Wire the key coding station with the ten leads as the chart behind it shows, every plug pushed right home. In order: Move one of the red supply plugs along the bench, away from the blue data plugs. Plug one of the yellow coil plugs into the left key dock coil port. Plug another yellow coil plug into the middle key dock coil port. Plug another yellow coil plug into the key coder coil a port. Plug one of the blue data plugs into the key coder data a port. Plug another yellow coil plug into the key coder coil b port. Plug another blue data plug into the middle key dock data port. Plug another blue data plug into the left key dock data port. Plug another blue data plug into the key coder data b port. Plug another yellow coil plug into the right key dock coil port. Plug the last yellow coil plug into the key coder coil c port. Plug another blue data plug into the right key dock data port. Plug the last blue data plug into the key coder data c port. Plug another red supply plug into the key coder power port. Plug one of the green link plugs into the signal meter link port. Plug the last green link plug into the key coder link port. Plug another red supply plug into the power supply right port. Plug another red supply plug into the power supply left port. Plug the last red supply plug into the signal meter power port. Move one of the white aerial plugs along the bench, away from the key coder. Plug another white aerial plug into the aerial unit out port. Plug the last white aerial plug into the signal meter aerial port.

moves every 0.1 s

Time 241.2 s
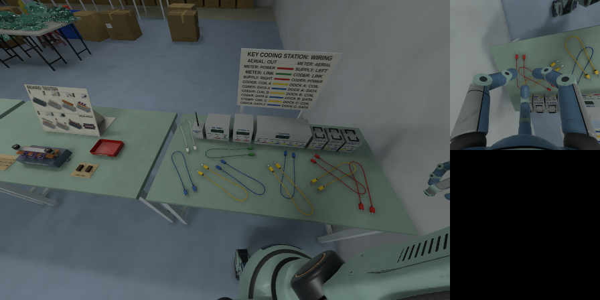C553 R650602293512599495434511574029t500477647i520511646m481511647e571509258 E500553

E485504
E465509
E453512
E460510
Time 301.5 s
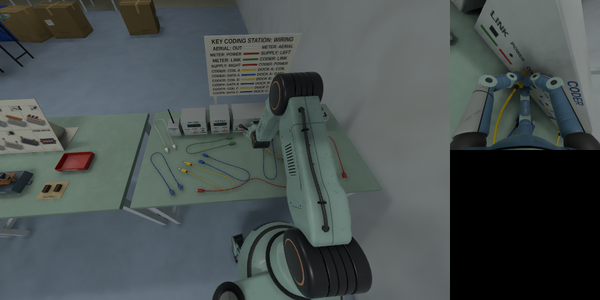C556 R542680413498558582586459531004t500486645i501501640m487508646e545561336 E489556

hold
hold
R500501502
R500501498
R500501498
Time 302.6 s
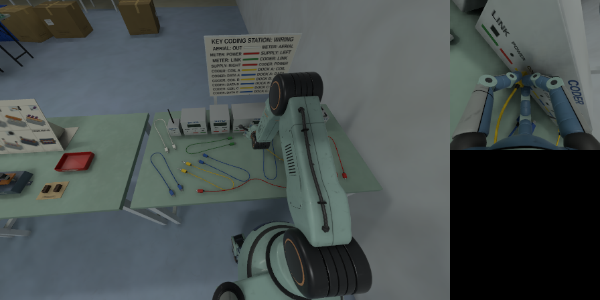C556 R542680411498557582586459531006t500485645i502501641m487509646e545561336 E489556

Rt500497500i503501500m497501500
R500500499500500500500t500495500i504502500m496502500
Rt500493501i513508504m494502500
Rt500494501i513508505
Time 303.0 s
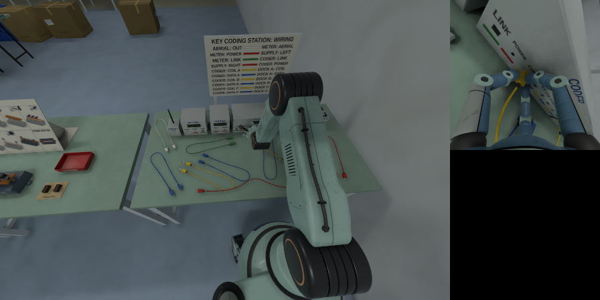C556 R542680411498557582586459531020t500479646i510506643m482511646e545561336 E489556

Ri511507504m497500500
R500500500t500499500i506504502m499500500
R500499498i504502501
R500496496i503502502
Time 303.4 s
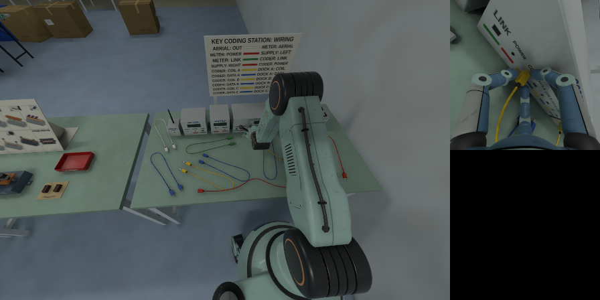C556 R542680410498557582586459531029t500477646i518511646m480511646e545561335 E489556

R501488491
R505478486499500500500
R517472482497502500500
R530475480494503500500
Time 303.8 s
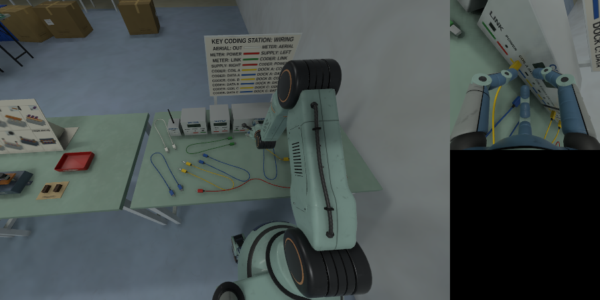C556 R547670404499559580586460531030t500477646i520512647m480512646e547551331 E489556

R537494482492503500500
R537514486492504499500
R524524492494503499500
R509523497
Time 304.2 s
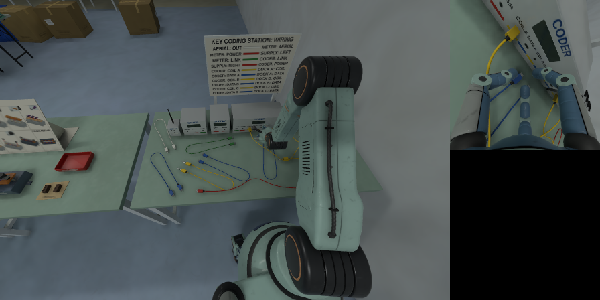C556 R559675398502567575587462531030t500477646i520512647m480512646e554549329 E489556

R501514499
R500505500
hold
R500500500
R500501501
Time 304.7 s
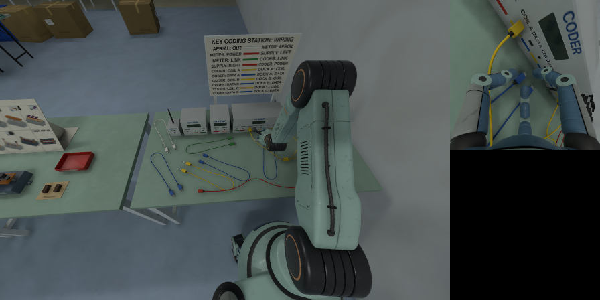C556 R560678398503567574587462531030t500477646i520512647m480512646e555552331 E489556

R504505504
R509510507500499501500
R511513508
R510512508
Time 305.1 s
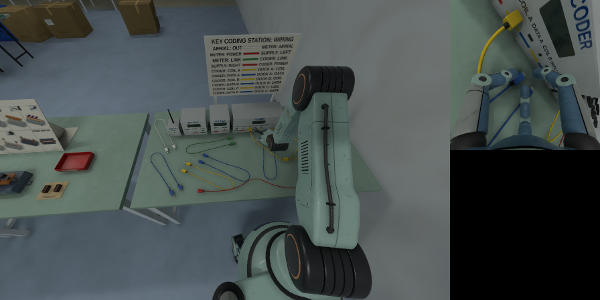C556 R563683401501567574587463532030t500477646i520512647m480512646e558556333 E489556

R506512505
R502512501
R500511500
R500510500
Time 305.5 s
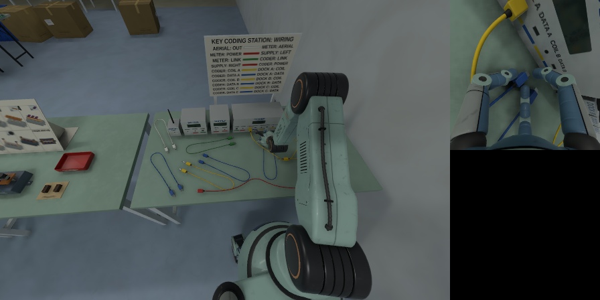C556 R564687402501567574587463532030t500478646i520512647m480512646e559561335 E489556

hold
R500504499t500498501
Rt500497502
hold
Rt500502502i495497500m503496501
Rt500507502m508494501
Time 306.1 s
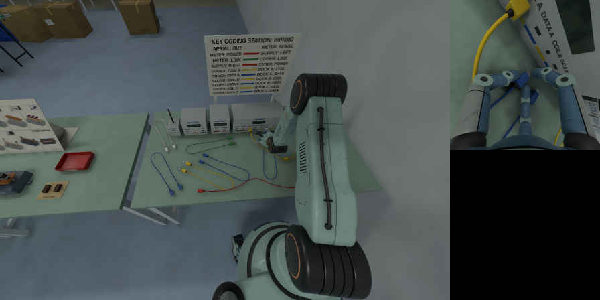C556 R564688402501567575587463532026t500481646i519511647m482512646e559562336 E489556

R500503500t500503501i495497499m503497500
R500503501t500501501i495497500m502497500
R500503501t500502499i496497498m505495497
Rt500508496i489493494m512490493
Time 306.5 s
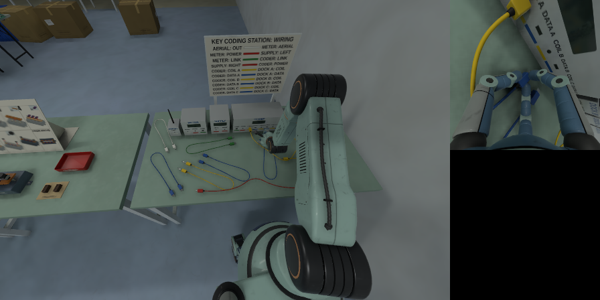C556 R564688402501567574587463532016t500486646i514508647m486511647e559562336 E489556

Rt500514493i484490489m519486488
Rt500515493i485491490m520485487
Ri491495494
R500500499m518484487
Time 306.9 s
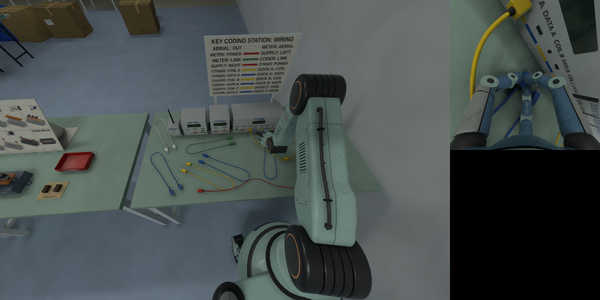C556 R564688402501567575587463532007t500488645i505503641m488511647e559562336 E489556

R499491497t500513493m518483487
R498480495500500500500
R492468497502499500500t500509495i499500500m512486491
R485465500503498500500
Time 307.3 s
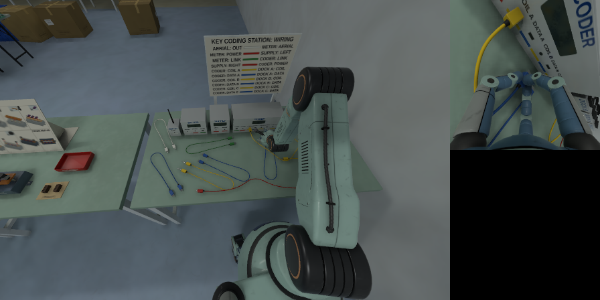C556 R562680401501566575587463532006t500487646i504502641m488511647e558555333 E489556

R476479506505497500500i500501501m512485491
R471498512506497500500t500510495
R479511514504498500500
R491515512502499500500
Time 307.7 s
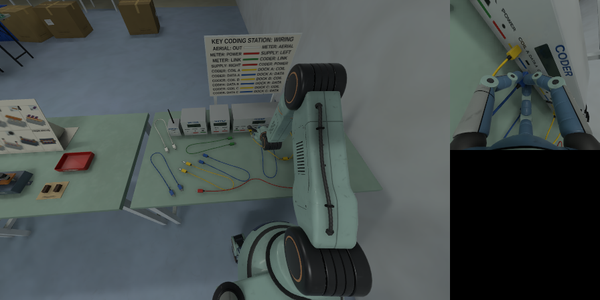C556 R553677405498561579586460532007t500487646i504503642m488511647e552555333 E489556

R498510506
hold
Ri499499499m511484491
hold
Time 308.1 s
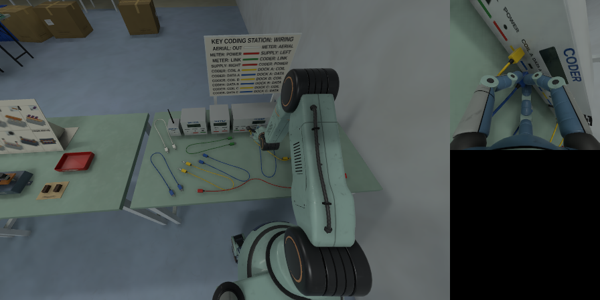C556 R552679407498560580586460532007t500487646i504503642m488511647e552558334 E489556

R500500501500499501500
R499500504498497502500
R498500506497496502500
R499501505498497501500
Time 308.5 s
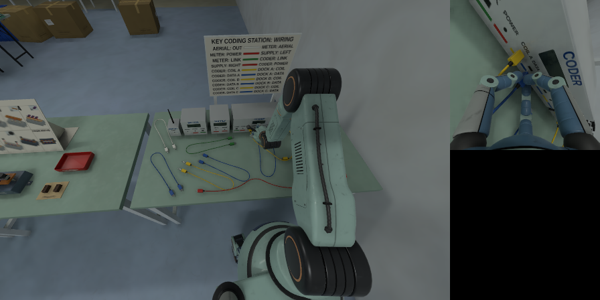C556 R551679408494562578586463536007t500487646i504503641m488510647e553558334 E489556

R500501504t500511494i500499500m511484491
R500501503
R500501502
R500501503
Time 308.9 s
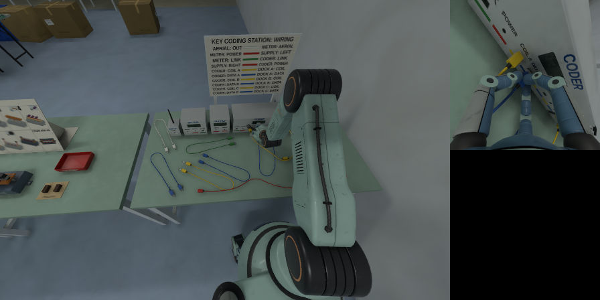C556 R551680410493562578585463537007t500487646i505503642m488510647e553558335 E489556

R500500504
Ri498499499
hold
Rt500513494i496498498m513483490
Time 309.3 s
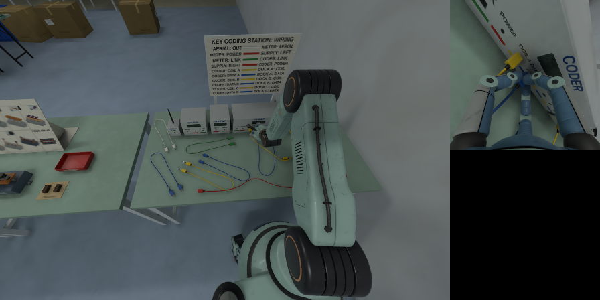C556 R551680410493562578585463537007t500487646i504502641m487510647e553558335 E489556

Rt500511494i499500499m511484491
R500500501t500515492i494497496m516482487
R500500503t500522486i486492488m525477478
R500500505t499526484i482490485m529476474
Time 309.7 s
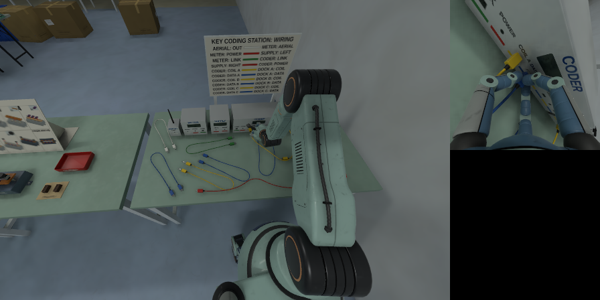C556 R551680411493562578585463537005t500487646i503501640m487509646e553558335 E489556

R500501507t499526483m529476473
R500501508i485491487
R500501508t499526483i486491488
R500501509
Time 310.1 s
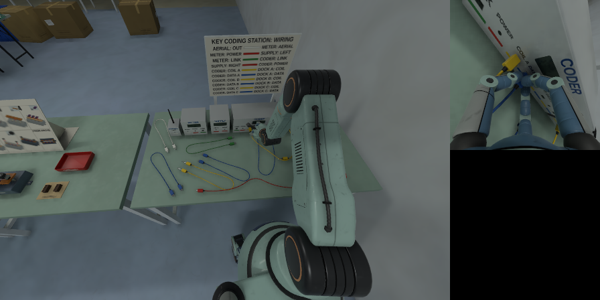C556 R551680412493562578585463538004t500487645i501500639m487508646e553559335 E489556

R500501508
R500501506
Rt499526483i487492489
hold
R500501504
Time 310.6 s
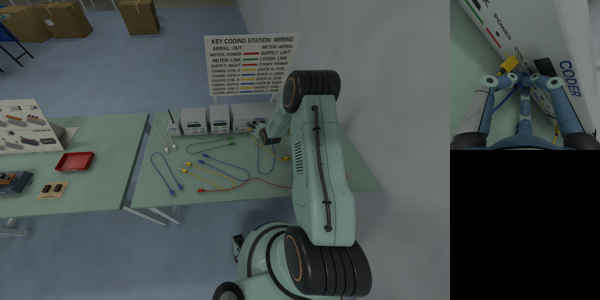C556 R551680413493562578585463538004t500487645i501500639m487509646e553559335 E489556

R500501501t499525483i487492490
R500501498
R500501498t499526483i488492491m530476473
Rt499524485i490493493m527477476
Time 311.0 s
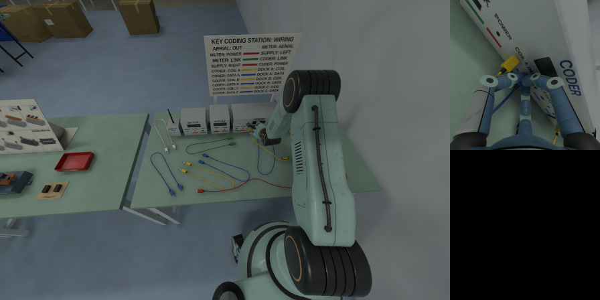C556 R551680412493562578585463537004t500487645i502501639m487509646e553559335 E489556

Rt499525484i489492492m528476475
Rt499526482i488491490m529475472
Rt499521488i491493493m524480481
Rt500507497i497498498m509493495
R500500498t500499500i501501500m499500500
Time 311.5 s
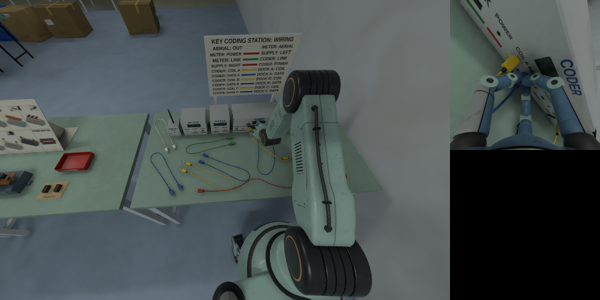C556 R551680412493562578585463537005t500486646i502501640m487510647e553559335 E489556

Rt500497500i503502501m497501500
R500500499t500495499i504502500m496501499
Rt500492500i511506504m494501499
Ri512507505m494501500
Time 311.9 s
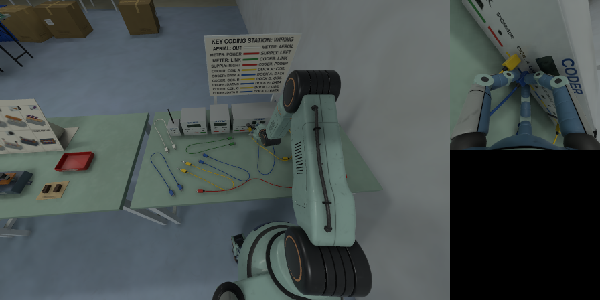C556 R551680412493562578585463537018t500480645i509505642m482512646e553559335 E489556

Rt500496501i512507505m497500500
Rt500497501i508505503
R500499498t500497502i506503503
R500496496t500497502i506504503
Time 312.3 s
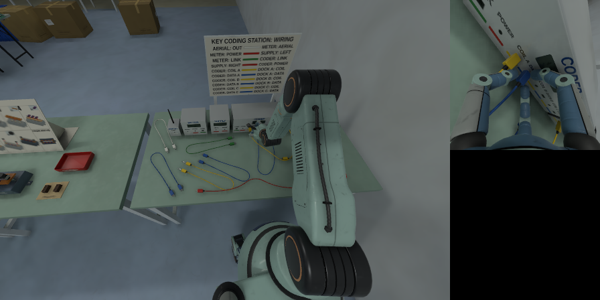C556 R551680411493562578585463537027t500478646i517510645m480512646e553559335 E489556

R502487490500499500500t500497501i505503502
R507479483499496500500i502501501
R516476475499488500500t500499500i500499500
R524478470499480500500t500501500i499499500
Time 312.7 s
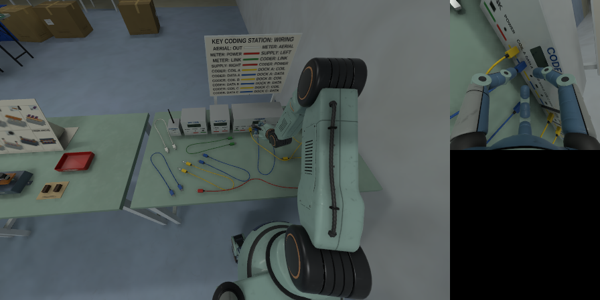C556 R556671403483563576580463548032t500475647i521512647m480512646e558550330 E489556

R528484470499475500500
R528491472499473499500
R528496474499473499500
R528497475499472499500
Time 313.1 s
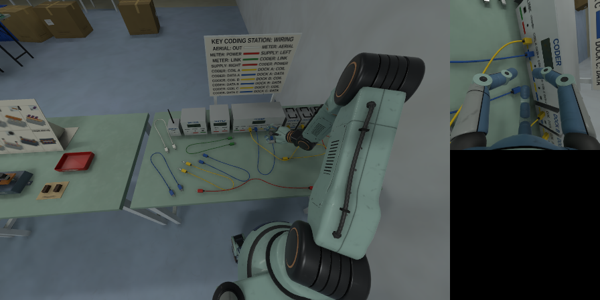C556 R566667390457563564555462575030t500476647i520511647m480512646e576546323 E489556

R529498474499470499500
R530500473499468499500
R530502473498467499500
R530502473499467499500
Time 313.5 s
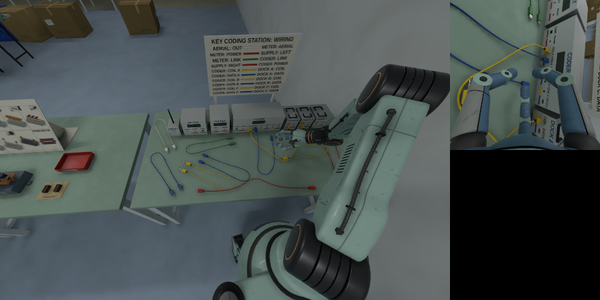C556 R577666378433565537514462592030t500476647i520511647m480512646e590550320 E489556

R531503472499467498500
R532506470499467498500
R533514470499467498500
R531522471499469499500
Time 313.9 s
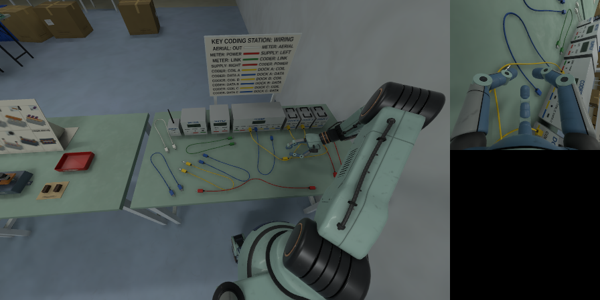C556 R589669366425566507474462589030t500476647i520511647m480512646e600560321 E489556

R521526480499479499500
R510525490500491499500
R503516496500497500500
hold
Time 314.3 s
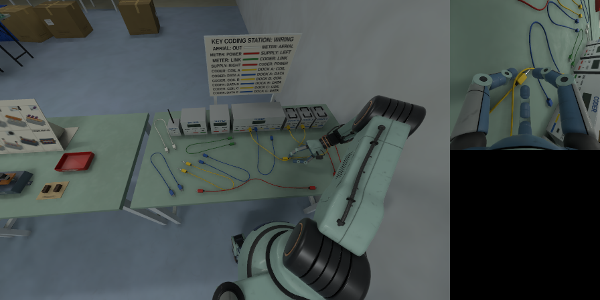C556 R595678360426566492458463582030t500476647i520511647m480512646e604571323 E489556

R501501500
hold
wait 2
R488506513500500499500
R478512524
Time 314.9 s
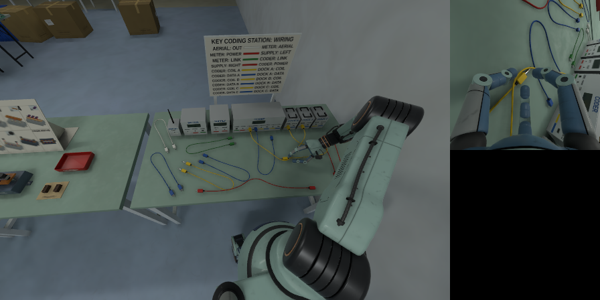C556 R594679361426567492458463583030t500476647i520511647m480512646e603572324 E489556

R482512519
R492509509
R498506502501501500500
R500504501
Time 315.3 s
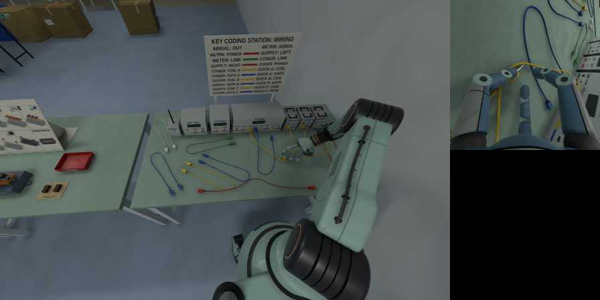C556 R588684367426567492457463582030t500476647i520511647m480512646e600576327 E489556

R499502506
R498501511
R498500515t500501499
R498500516
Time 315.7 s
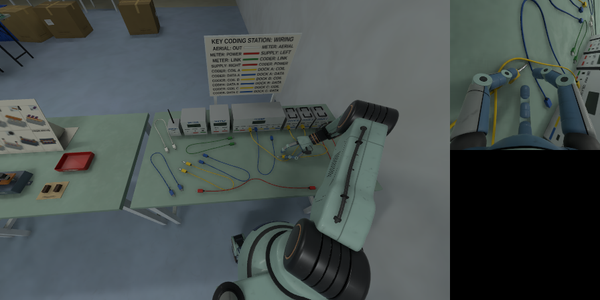C556 R588684371426567492457463583030t500477647i520511647m480512646e599578328 E489556

R497501516
R497499515
R499496509
R501494501
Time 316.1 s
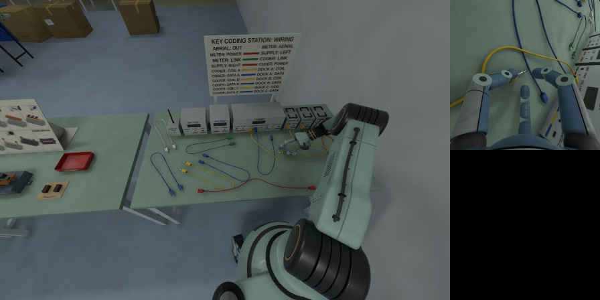C556 R587684377426567492457463583030t500477646i520511647m480512646e598582330 E489556

R508494490500501500500
R513496483
R509498488
R503499496
